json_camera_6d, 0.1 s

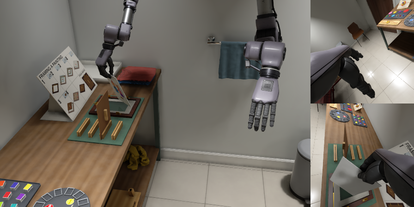R -235 -146 1777, 29 80 52, -74 53 -41, 0, tips 15 42 124, 21 53 125, 5 52 125, -12 43 55, -28 40 51. L 346 46 1157, 4 86 51, 42 -48 77, 96, tips 15 12 123, 26 -105 124, 5 -106 125, -16 -106 122, -40 -102 103. Base. Camera 996, -4 -86 -51
{"right": {"position": [-0.235, -0.146, 1.777], "rotation": [0.606, 0.263, -0.750, -0.740, 0.532, -0.411], "gripper": 0.000, "thumb": [0.015, 0.042, 0.124], "index": [0.021, 0.053, 0.125], "middle": [0.005, 0.052, 0.125], "ring": [-0.012, 0.043, 0.055], "little": [-0.028, 0.040, 0.051]}, "left": {"position": [0.346, 0.046, 1.157], "rotation": [-0.907, -0.182, 0.379, 0.419, -0.476, 0.773], "gripper": 0.096, "thumb": [0.015, 0.012, 0.123], "index": [0.026, -0.105, 0.124], "middle": [0.005, -0.106, 0.125], "ring": [-0.016, -0.106, 0.122], "little": [-0.040, -0.102, 0.103]}, "base": [0.000, 0.000, 0.000]}

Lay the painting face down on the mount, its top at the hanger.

{"right": {"position": [-0.258, -0.141, 1.791], "rotation": [0.352, 0.371, -0.860, -0.835, 0.539, -0.109], "gripper": 0.000, "thumb": [0.021, 0.078, 0.103], "index": [0.019, 0.031, 0.113], "middle": [0.005, 0.034, 0.113], "ring": [-0.012, 0.043, 0.055], "little": [-0.028, 0.040, 0.050]}, "left": {"position": [0.345, 0.046, 1.157], "rotation": [-0.907, -0.182, 0.379, 0.419, -0.477, 0.773], "gripper": 0.096, "thumb": [0.015, 0.012, 0.123], "index": [0.026, -0.105, 0.124], "middle": [0.005, -0.106, 0.125], "ring": [-0.016, -0.106, 0.122], "little": [-0.040, -0.102, 0.103]}, "base": [0.000, 0.000, 0.000]}
